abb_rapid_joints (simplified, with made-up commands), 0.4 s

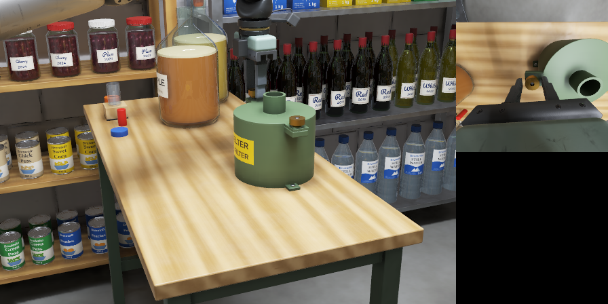R joints -8 72 45 40 -43 79 -150, 712 258 153, 0 0 -100, 8 -100 0, 40. Torso joints 491. Camera 271 -858 462, 30 89 -35, 94 -33 -2
MoveAbsJ [-7.5,71.6,44.7,39.6,-42.9,79.2,-150.2], v10, fine, tool0;
g_MoveTo 40.0;
Set_torso [491.3];

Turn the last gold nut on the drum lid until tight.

MoveAbsJ [-7.5,71.6,44.7,39.6,-42.8,79.2,-150.3], v10, fine, tool0;
g_MoveTo 25.0;
